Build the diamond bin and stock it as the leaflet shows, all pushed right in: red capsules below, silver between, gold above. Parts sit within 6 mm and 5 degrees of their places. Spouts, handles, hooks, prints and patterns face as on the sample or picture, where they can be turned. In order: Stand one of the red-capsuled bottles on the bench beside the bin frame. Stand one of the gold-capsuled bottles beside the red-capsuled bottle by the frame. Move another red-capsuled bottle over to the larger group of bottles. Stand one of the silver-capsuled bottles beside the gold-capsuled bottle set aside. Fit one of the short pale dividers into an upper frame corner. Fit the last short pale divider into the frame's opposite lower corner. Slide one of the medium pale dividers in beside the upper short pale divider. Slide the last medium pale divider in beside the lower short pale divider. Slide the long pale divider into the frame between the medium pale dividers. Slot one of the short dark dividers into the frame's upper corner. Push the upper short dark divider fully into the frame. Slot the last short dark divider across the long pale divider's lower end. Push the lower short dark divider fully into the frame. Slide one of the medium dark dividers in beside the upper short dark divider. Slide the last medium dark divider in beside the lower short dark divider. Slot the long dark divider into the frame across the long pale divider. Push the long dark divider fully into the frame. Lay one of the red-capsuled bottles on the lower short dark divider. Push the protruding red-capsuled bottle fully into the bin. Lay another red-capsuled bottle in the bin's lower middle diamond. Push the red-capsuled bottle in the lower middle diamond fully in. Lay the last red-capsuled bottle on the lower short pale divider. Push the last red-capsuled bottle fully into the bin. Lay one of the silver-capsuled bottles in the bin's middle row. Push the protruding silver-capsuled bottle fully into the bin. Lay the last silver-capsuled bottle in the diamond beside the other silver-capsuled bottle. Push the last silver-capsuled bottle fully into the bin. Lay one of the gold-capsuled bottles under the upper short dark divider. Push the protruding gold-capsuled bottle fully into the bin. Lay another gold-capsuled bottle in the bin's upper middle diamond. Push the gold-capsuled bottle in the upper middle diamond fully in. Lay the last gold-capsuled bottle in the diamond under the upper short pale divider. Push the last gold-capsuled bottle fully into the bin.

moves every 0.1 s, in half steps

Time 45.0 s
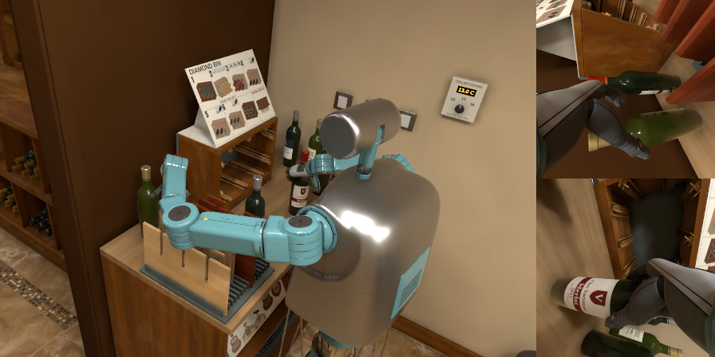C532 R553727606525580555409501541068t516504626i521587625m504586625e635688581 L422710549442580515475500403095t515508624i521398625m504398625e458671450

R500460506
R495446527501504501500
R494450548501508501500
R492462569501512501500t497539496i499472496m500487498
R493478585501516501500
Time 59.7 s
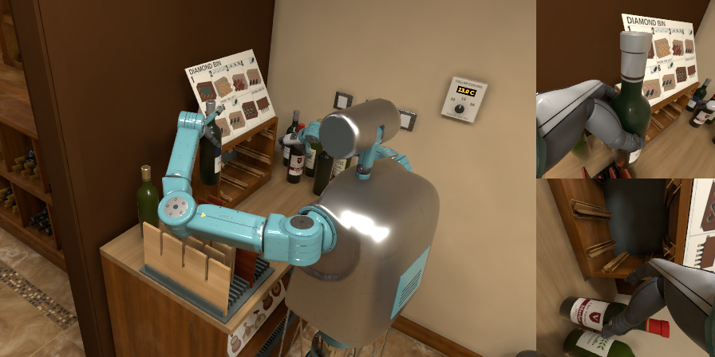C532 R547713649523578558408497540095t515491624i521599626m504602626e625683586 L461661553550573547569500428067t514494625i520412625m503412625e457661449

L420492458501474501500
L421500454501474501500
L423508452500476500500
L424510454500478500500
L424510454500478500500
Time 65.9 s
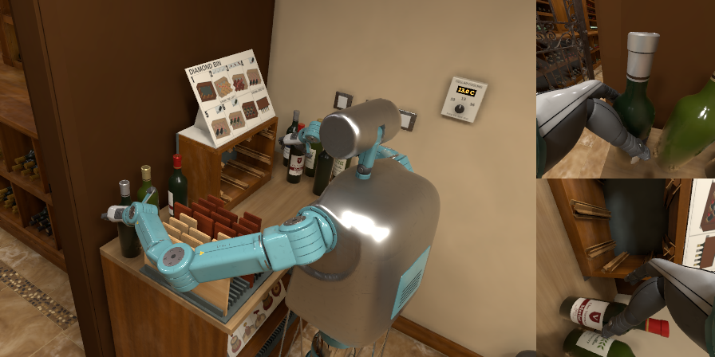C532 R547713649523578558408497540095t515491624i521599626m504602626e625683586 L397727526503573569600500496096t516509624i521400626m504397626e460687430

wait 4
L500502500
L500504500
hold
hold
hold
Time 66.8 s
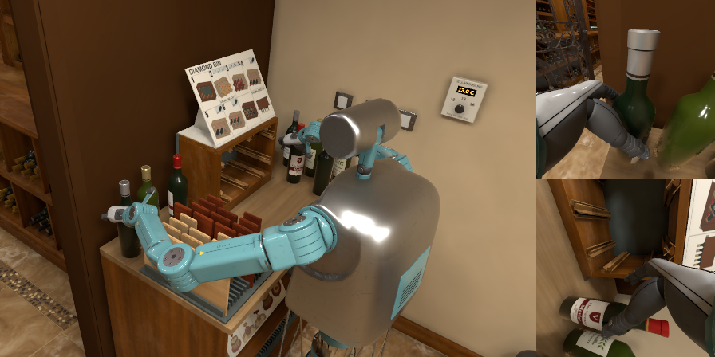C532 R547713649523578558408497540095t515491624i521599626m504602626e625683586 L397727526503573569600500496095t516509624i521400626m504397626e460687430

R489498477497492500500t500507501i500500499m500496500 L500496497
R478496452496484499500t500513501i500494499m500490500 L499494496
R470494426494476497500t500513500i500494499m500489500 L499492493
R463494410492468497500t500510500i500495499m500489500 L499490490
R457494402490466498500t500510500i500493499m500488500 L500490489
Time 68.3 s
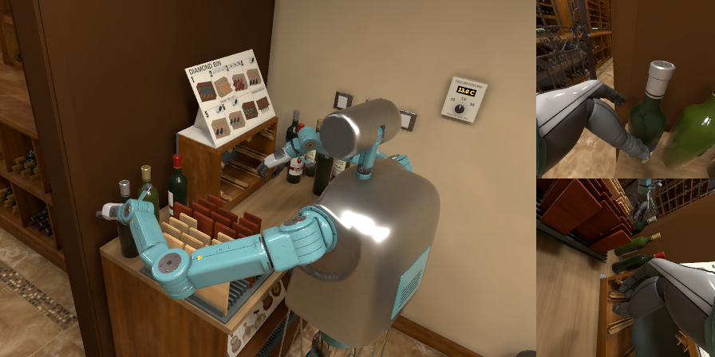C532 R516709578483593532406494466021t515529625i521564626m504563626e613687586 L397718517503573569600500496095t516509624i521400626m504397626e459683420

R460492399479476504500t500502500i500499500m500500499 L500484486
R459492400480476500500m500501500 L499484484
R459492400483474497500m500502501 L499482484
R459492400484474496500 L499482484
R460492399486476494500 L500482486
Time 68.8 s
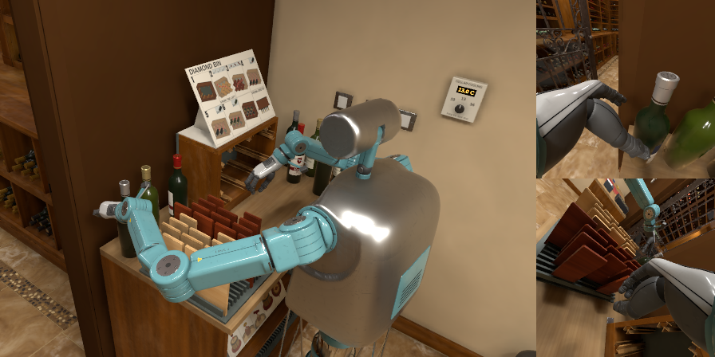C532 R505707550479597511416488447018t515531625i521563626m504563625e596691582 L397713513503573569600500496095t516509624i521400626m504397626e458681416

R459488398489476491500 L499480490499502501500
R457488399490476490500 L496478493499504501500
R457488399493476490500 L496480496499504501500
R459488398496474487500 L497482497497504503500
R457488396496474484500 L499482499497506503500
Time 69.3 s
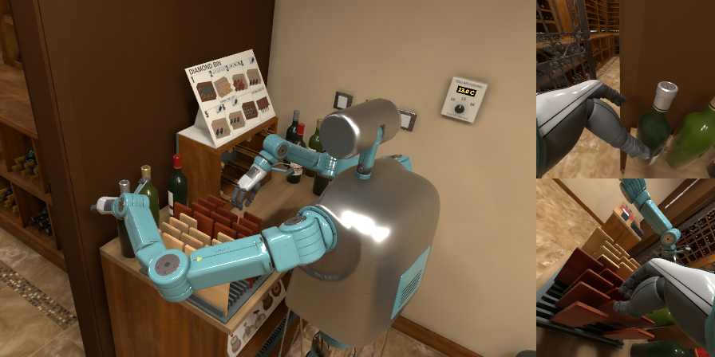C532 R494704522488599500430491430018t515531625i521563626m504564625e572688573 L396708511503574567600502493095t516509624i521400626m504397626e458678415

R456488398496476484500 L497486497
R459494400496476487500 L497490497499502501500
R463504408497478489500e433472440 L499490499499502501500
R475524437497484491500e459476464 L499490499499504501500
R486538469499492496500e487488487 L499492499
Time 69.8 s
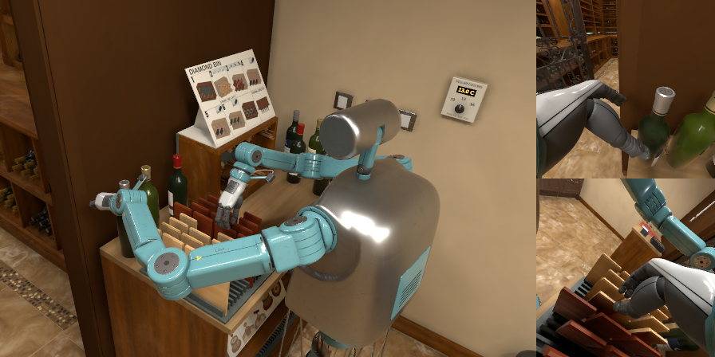C532 R485705497501600496445497417018t515531625i521563626m504564625e552681557 L396705510505575566599503490095t516509624i521400626m504397626e457677415

R496528490e500498500 L500494500
hold
hold
L500500500
hold
hold
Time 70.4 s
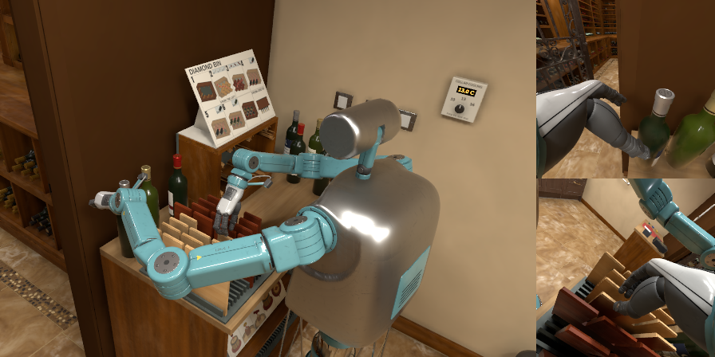C532 R485708496501600495446497416018t515531625i521563626m504564625e552681557 L396704510505575566599503489095t516509624i521400626m504397626e457677414

R500512503e503496506
R499526504e506494511
R497532503e507502507
R500532500
R501532499
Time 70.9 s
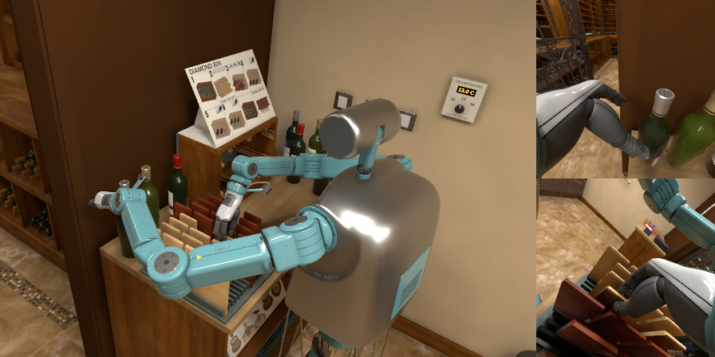C532 R484715496502600495446497416018t515531625i521563626m504564625e553681558 L396704510505575566599503489095t516509624i521400626m504397626e457676414

R499528499
R500516500
R500506500
hold
hold
Rt500504500i500496500m500497500
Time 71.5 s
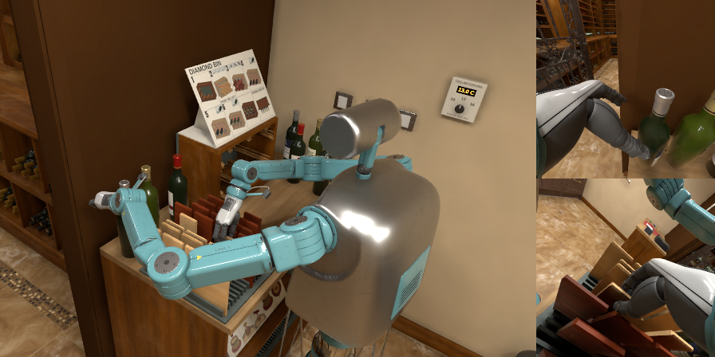C532 R484718496501600495445497416018t515531625i521563626m504563625e554683558 L396704510505575566599503489095t516509624i521400626m504397626e457677414

Rt500506500i500494500m500495500
Rt500506500i500494500m500495500
Rt500506500i500493500m500495500
Rt500506500i500493500m500495500
Rt500501499i500499499m500495500
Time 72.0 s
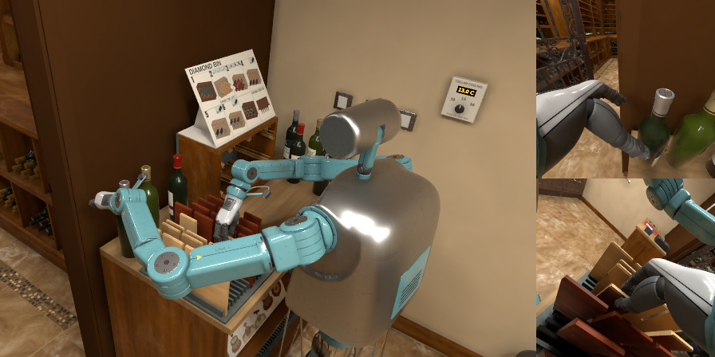C532 R484718496501600495445497416006t515536626i521556627m504557626e554683558 L396704510505575566599503489095t516509624i521400626m504397626e457677414

Rt500506498i500494498m500499499
Rt501515495i500490496m500498498
Rt502522492i499486495m500496497
Rt503523491i499485494m500494497
hold
hold
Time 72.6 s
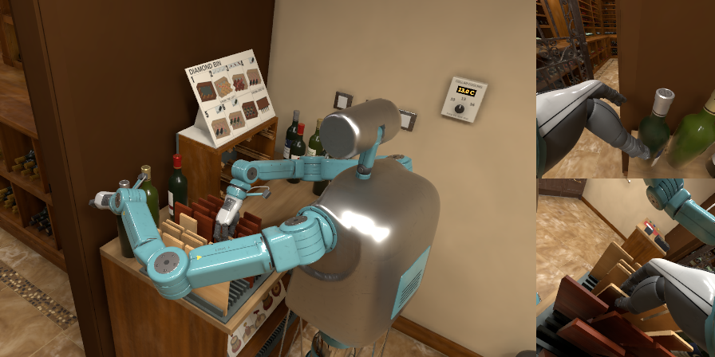C532 R484718496501600495445497416004t515538625i522556626m504557625e554683558 L396704510505575566599503489095t516509624i521400626m504397626e457677414

R500476500
R503450500
R501430499
R501420499e489452506
R501410499e489430511
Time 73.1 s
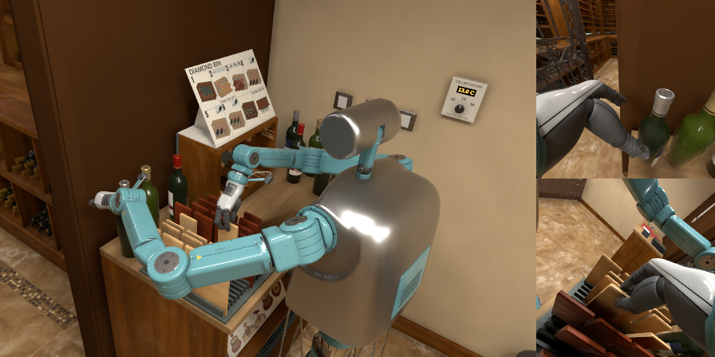C532 R485702496501600495445497416004t515538625i522556626m504557625e552676559 L396704510505575566599503489095t516509624i521400626m504397626e457676414

R503402500500500503500e493426513
R507398507500502511500e503440517
R514400514500502520500e515454527
R521422519500504528500
R524448522500506534500
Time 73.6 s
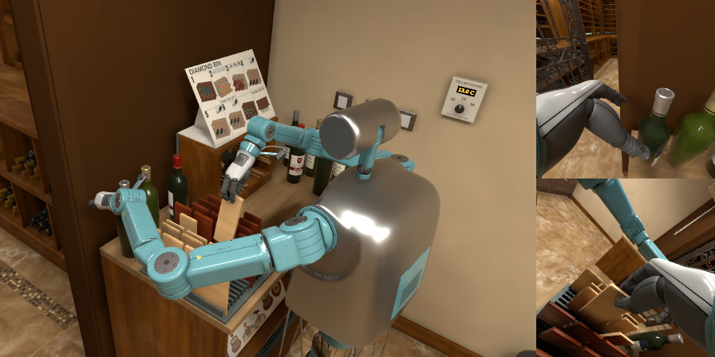C532 R487678499484599496445487418004t515538625i522556626m504557625e554662565 L396704510505575566599503489095t516509624i521400626m504397626e457677414

R524466522500506537500
R522478523500506537500
R521484524501504538500i498484493m501493497
R521490527501504538500
R518496527501506538500
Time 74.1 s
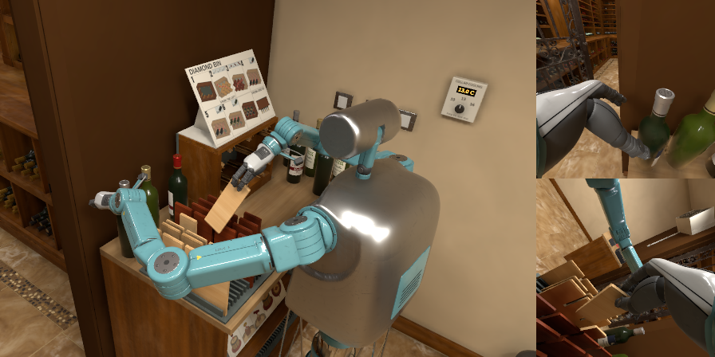C532 R492672506450587498449468420004t515537625i523555626m505557626e567667577 L396704510505575566599503489095t516509624i521400626m504397626e457677414

R517504528502506537500
R515510530502506537500
R512514530502504537500
R511518531504504538500
R509524533505506537500
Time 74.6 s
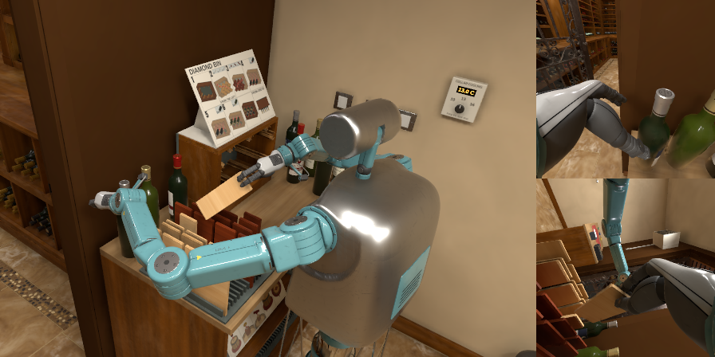C532 R495675514423564503459453422004t515537625i523555626m505557626e583681582 L396704511505575566599503489095t516509624i521400626m504397626e457677414

R509530535505506537500
R509534538504506538500
R514538543504510538500
R519538545505512537500
R526538553505516534500
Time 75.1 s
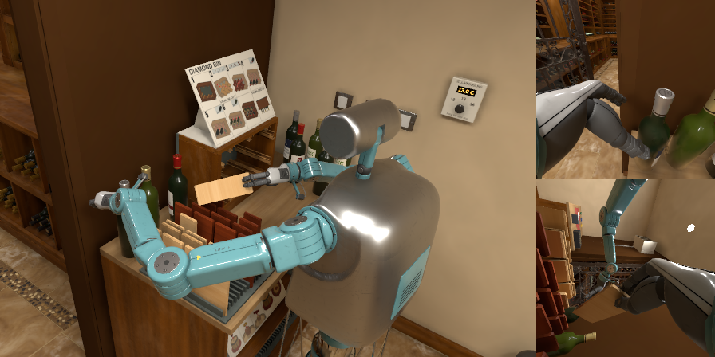C532 R498683526407534512470444423004t515537625i523555626m505557626e604700578 L396704510505575566599503489095t516509624i521400626m504397626e457677414

R535538558502518534500
R543538564501522533500t504521492m500492496
R549538567501526530500
R556538571498528527500
R560536576497530525500
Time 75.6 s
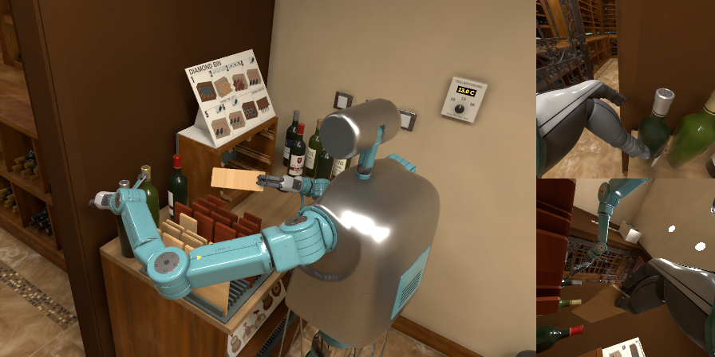C532 R511692545406508533470436429004t516537625i523555626m505557626e631717559 L396704510505575566599503489095t516509624i521400626m504397626e457677414

R561534577495532521500
R558530574494530520500
R535522564496524516500
R508514551496516510500
R495506530
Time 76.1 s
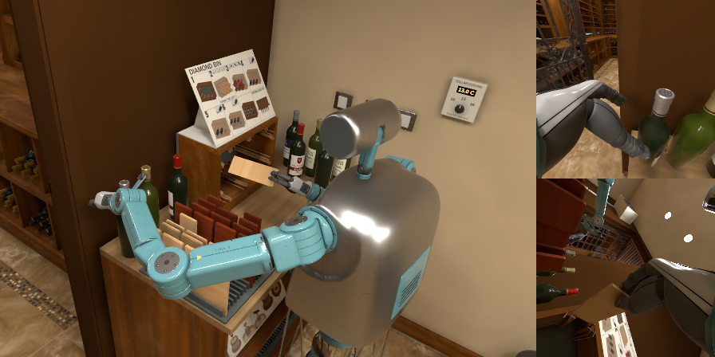C532 R521698562414497551466430438004t516537625i523555626m505557625e641723540 L396704510505575566599503489095t516509624i521400626m504397626e457677414

R496500510499504501500
R500498500
hold
hold
hold
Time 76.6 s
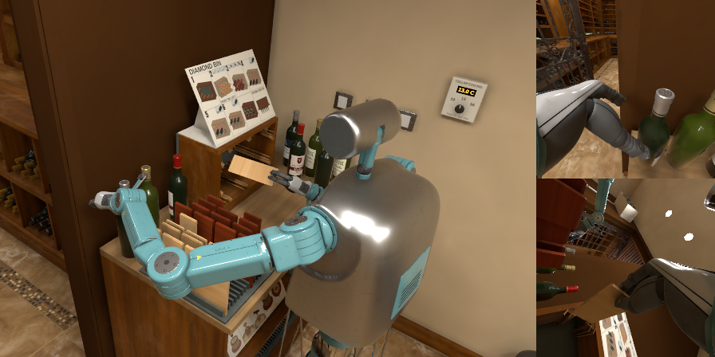C532 R520698563415497552465429438004t516537625i523555626m505557625e640723539 L396704511505575566599503489095t516509624i521400626m504397626e457677414

R493500504498500507500t505522492i496484493m500492496
R486502508496502513500
R481502510496502516500
R484500510496500516500i500485494
R491500506
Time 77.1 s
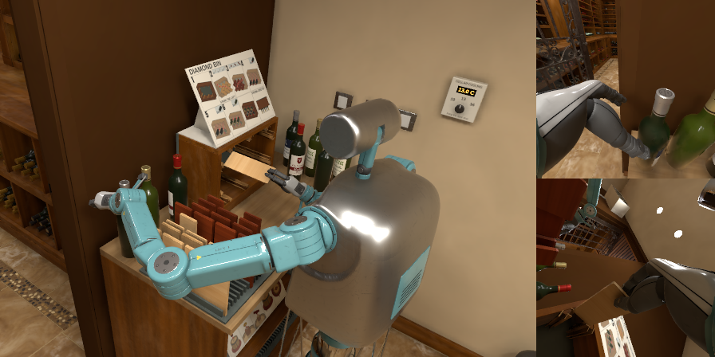C532 R517698565416489552473424441004t517537625i521556626m505555625e634727536 L396704510505575566599503489095t516509624i521400626m504397626e457677414

hold
Rt502522492i498483493m500495498
hold
hold
R501500499504502499500
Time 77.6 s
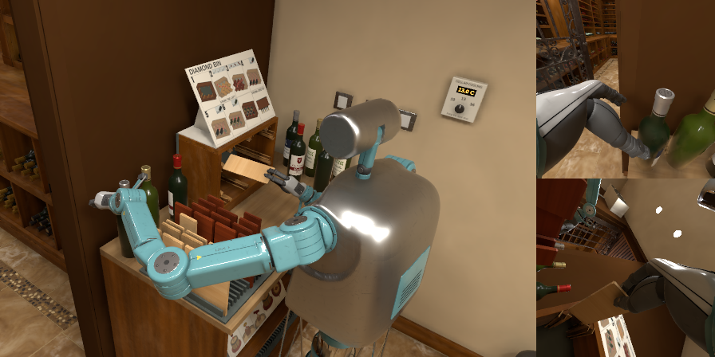C532 R517698565416489553473424441004t518537625i522556626m504556625e633727536 L396704511505575566599503489095t516509624i521400626m504397626e457677414

R501500499511502497500
R503500500514500495500t501521492m500494497
R503500500516500493500
R504500499516502493500
R503500497513502496500
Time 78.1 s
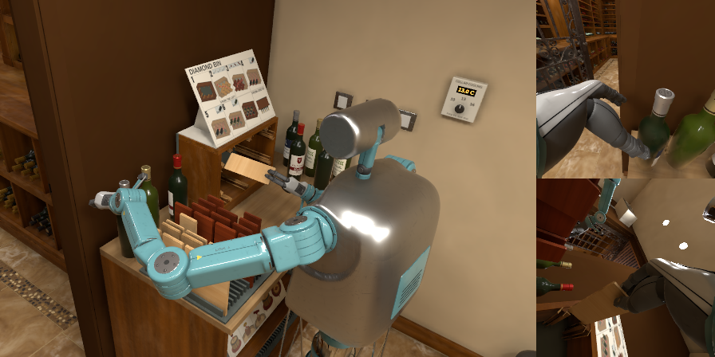C532 R518698565416487552468434432004t517537625i522556626m504556625e636725540 L396704511505575566599503489095t516509624i521400626m504397626e457677414

R501498499507500499500
R500498500
Rt500521492
hold
hold
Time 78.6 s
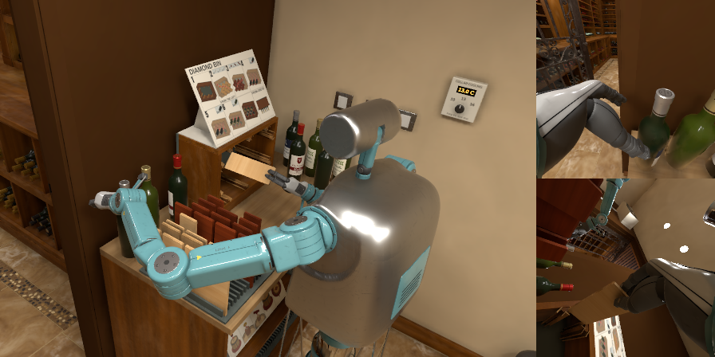C532 R518698565416486552468435431004t517537625i522555626m504556625e636725541 L396704510505575566599503489095t516509624i521400626m504397626e457677414

R496500501500502503500
R494500503501504504500
R496500501501502504500
hold
hold
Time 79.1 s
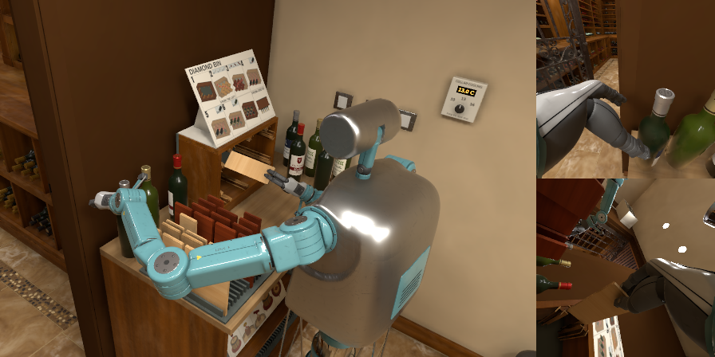C532 R517698565417484553469435431004t517537625i522555626m504556625e634726539 L396704511505575566599503489095t516509624i521400626m504397626e457677414

hold
hold
R499500501499500501500
R496502504497500506500
R493504507497500506500
R490502507
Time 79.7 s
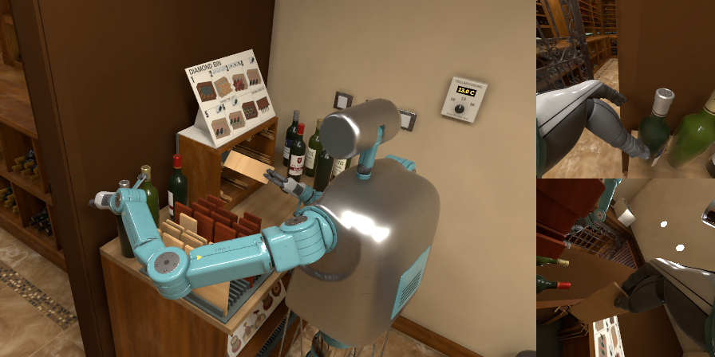C532 R516698566417483553470433432004t517537625i522555626m504556625e633727538 L396704510505575566599503489095t516509624i521400626m504397626e457677414

R491500506
R491500506t500521492
R490500507
R491500506
hold
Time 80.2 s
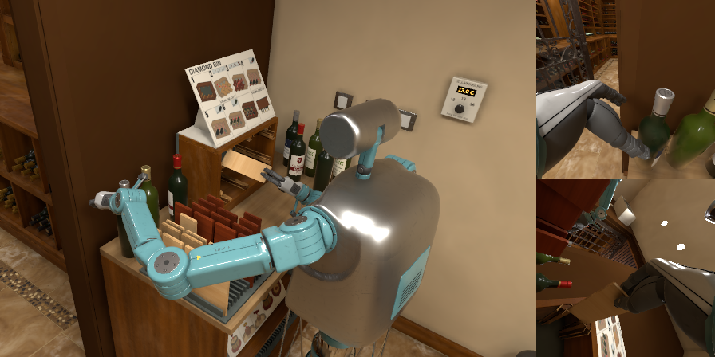C532 R514698567417483553470433432004t516537625i522555626m504556625e630727540 L396704511505575566599503489095t516509624i521400626m504397626e457677414

hold
R483498511
R463498522
R452500531499500501500
R447502535
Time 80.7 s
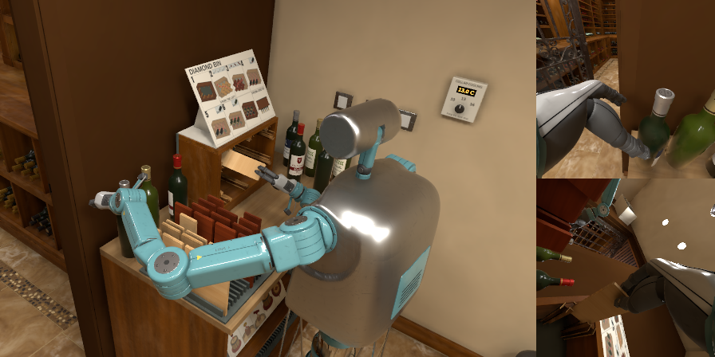C532 R507698571417482553471432432004t516537625i522555626m504556625e623727543 L396704511505575566599503489095t516509624i521400626m504397626e457677414

R446500536
R446500536
R446500536t499521492
R444500535
R446500536
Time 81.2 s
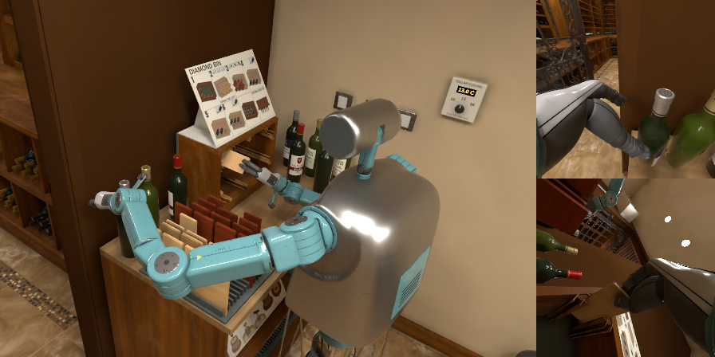C532 R492698581417482553471432432004t516537625i522555626m504556625e607725550 L396704510505575566599503489095t516509624i521400626m504397626e457677414

R447500535
R449500533
R454500531
R464500524
R476500515
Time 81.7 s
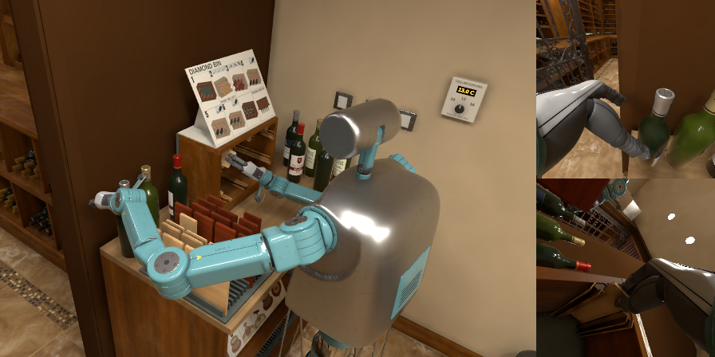C532 R479698589417482553471432432004t516537625i522555626m504556625e593720555 L396704510505575566599503489095t516509624i521400626m504397626e457677414

R489502508
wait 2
Rt499516494i498487495m501495498
Rt500506498i499495498m500498499
Rt500499500i500501500m500501500
Rt500499500
R500500500500498500500t500498500i500502500m500502500
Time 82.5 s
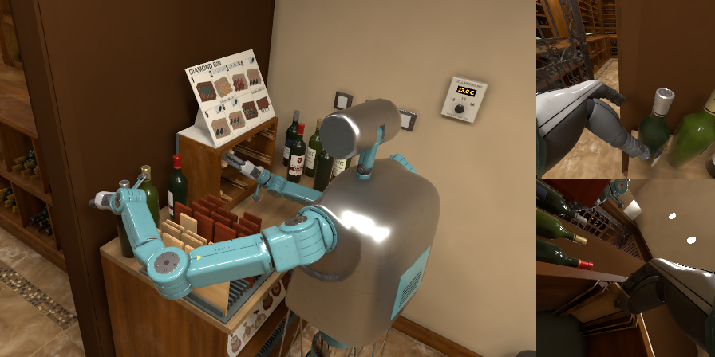C532 R478698590417483553471432432008t516536625i522558627m504558626e591719555 L396704510505575566599503489095t516509624i521400626m504397626e457677414

Rt500498500i500502500m500502500
Rt500494499i500506499m500506499
Rm500505500
Rt499497500i499503499m500503500
Rm500499500
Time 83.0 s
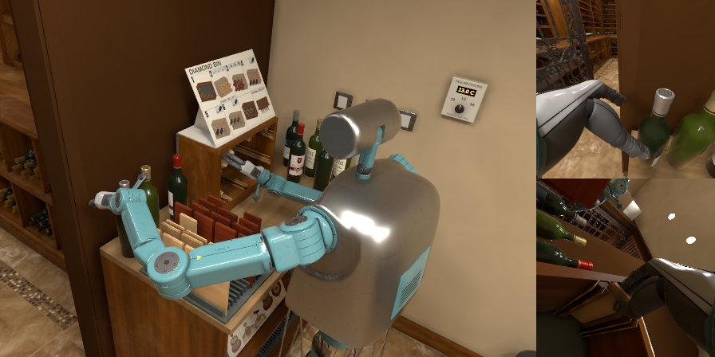C532 R478698590417483553471432432018t515530625i521563626m504563625e591719555 L396704510505575566599503489095t516509624i521400626m504397626e457677414

Ri499499500m500499500
Rt500501500
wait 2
R501500499
R517500489
R533500479
R538500476
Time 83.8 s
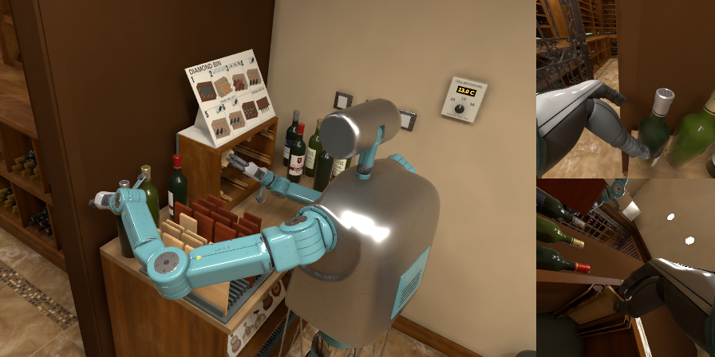C532 R482698587417483553471432432017t515531625i521562626m504562625e595721554 L396704510505575566599503489095t516509624i521400626m504397626e457677414

R534500478
R520502486
R507500496
hold
hold
R500500500
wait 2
Rt500506500i500494500m500495500
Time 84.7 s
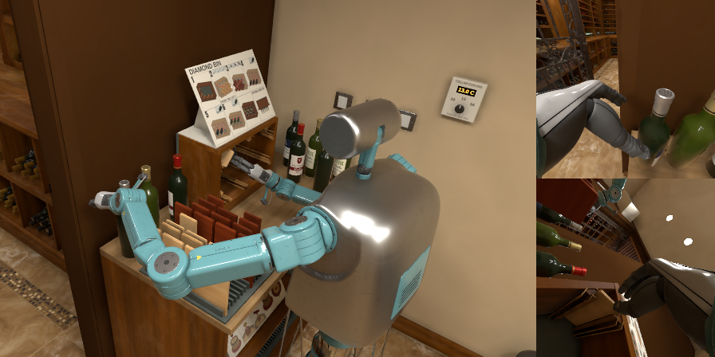C532 R486698585417482553472432432017t515531625i521562626m504562625e601723553 L396704510505575566599503489095t516509624i521400626m504397626e457677414

hold
Rt500506500i500494500m500495500
Rt500506500i500493500m500495500
Rt500506500i500494500m500495500
Rt500506499i500495499m500495500
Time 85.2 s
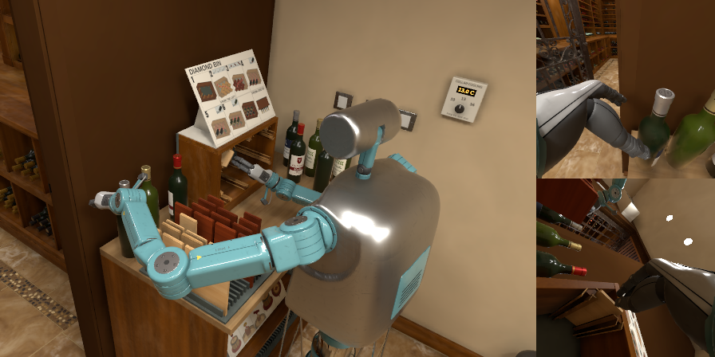C532 R486698585417482553472432432000t515540625i521554626m504555626e601723553 L396704510505575566599503489095t516509624i521400626m504397626e457677414

Ri500496499m500499500
Rt501509497i499493498m500498499
R494500503t500505498i499495498m500500499
R484500510
R476500515
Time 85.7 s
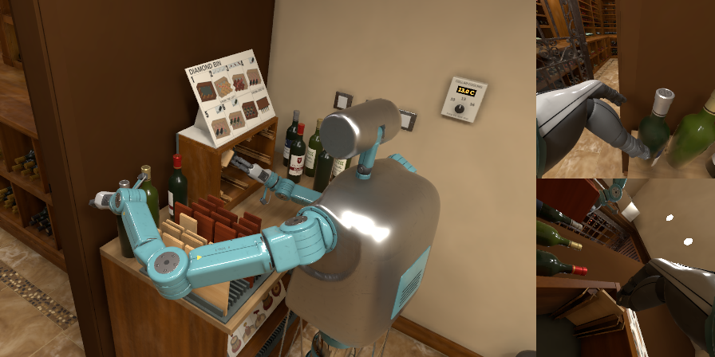C532 R485698586417482553472432432000t514541624i521550625m504552625e599722553 L396704510505575566599503489095t516509624i521400626m504397626e457677414

R469500522i500498499
R470500521
R476500515t502509498i500497499m500499500
R486500508t503516494i499492496m500496498
R494500503t504522491i499488494m500494497
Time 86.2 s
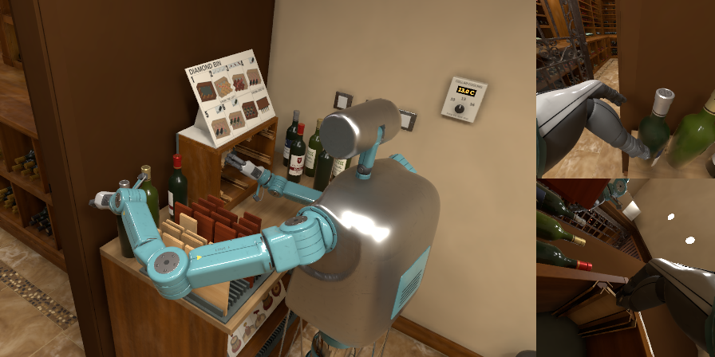C532 R478698590417482552472432432000t513541625i521549625m504552624e592719555 L396704510505575566599503489095t516509624i521400626m504397626e457677414

Rt503519493i499490496m500496499
Rt504519493i499490496m500497499
Rt505519492i498490495m501497498
R504500499t505520492i499489495m501496498
R519500490
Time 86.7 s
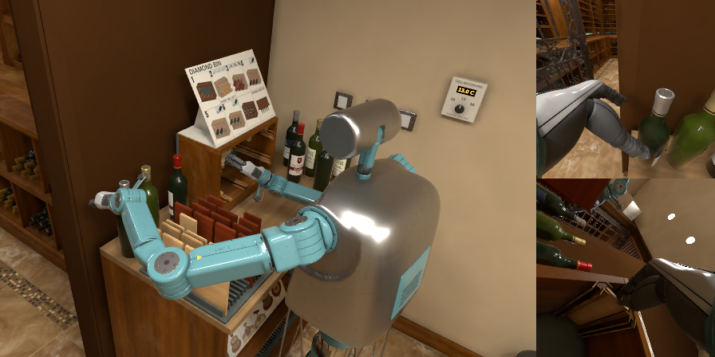C532 R479698589417482553472432432000t513544624i520550625m504551624e592720555 L396704510505575566599503489095t516509624i521400626m504397626e457677414

R540500478
R558500468500502497500i498488495
R568490475499500493500t504517493
R571478498495500486500
R564474511492500483500t504516494i500488495m500496498
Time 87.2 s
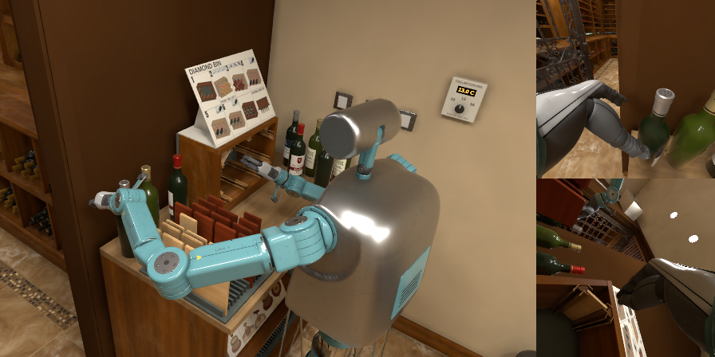C532 R495695585416491554466433434000t513545624i520551626m505552625e610723555 L396704510505575566599503489095t516509624i521400626m504397626e457677414

R551480509492500486500t504516494i500488495
R531488506494500491500t504513495i500490496m500497498
R514496503t502505498i499497499m500499500
Rt502501499i500499499m500501500
hold
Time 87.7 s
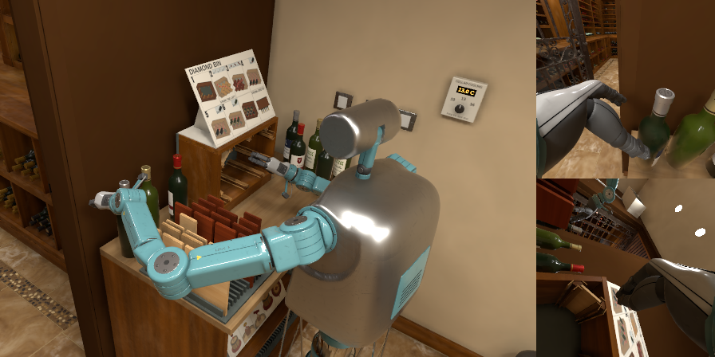C532 R501694587416497554462433437000t513543624i521551626m504553625e620720558 L396704510505575566599503489095t516509624i521400626m504397626e457677414

Ri500498499
Rm500499500 B500500504
B500500516
B500500533
B500500548
